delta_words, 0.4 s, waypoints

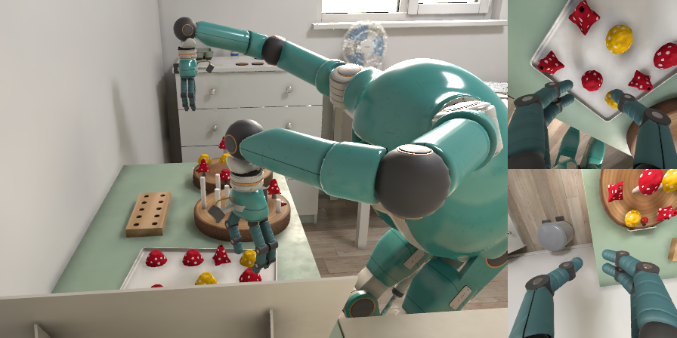R -210 325 1395, 1 100 0, -3 0 -100, 28, tips 0 -23 146, 12 22 146, -12 22 146. L -16 465 719, 1 100 0, -61 0 79, 55, tips 0 37 145, 12 -36 147, -12 -35 147. Base. Camera 528, -1 37 93, 100 1 0

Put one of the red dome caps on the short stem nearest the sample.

R right 0 open 1t500499500i500500500m500500501 L right 1 down 27 away 1 tipnear 1 close 11t500495500i500505500m500505500 B500500500
